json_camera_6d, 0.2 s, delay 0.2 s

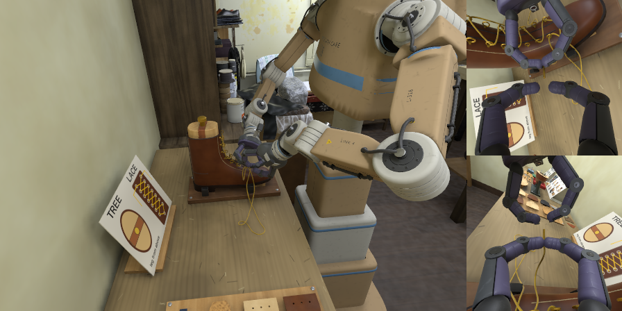R 50 37 880, -10 70 -71, -93 -32 -18, 0, tips 0 -8 131, 0 7 132. L 54 42 852, -50 37 79, 77 61 20, 11, tips 0 14 130, 0 -14 131. Base. Camera 642, -5 -86 -51
{"right": {"position": [0.050, 0.037, 0.880], "rotation": [0.351, -0.640, -0.683, -0.930, -0.320, -0.178], "gripper": 0.000, "thumb": [0.000, -0.008, 0.131], "index": [0.000, 0.007, 0.132]}, "left": {"position": [0.054, 0.042, 0.852], "rotation": [0.407, -0.702, 0.585, 0.766, 0.611, 0.200], "gripper": 0.011, "thumb": [0.000, 0.014, 0.130], "index": [0.000, -0.014, 0.131]}, "base": [0.000, 0.000, 0.000]}

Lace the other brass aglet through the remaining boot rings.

{"right": {"position": [0.039, 0.011, 0.953], "rotation": [0.402, -0.596, -0.695, -0.911, -0.340, -0.235], "gripper": 0.000, "thumb": [0.000, 0.003, 0.123], "index": [0.000, -0.010, 0.120]}, "left": {"position": [0.045, 0.018, 0.920], "rotation": [0.297, -0.784, 0.545, 0.836, 0.489, 0.249], "gripper": 0.012, "thumb": [0.000, 0.014, 0.130], "index": [0.000, -0.014, 0.131]}, "base": [0.000, 0.000, 0.000]}
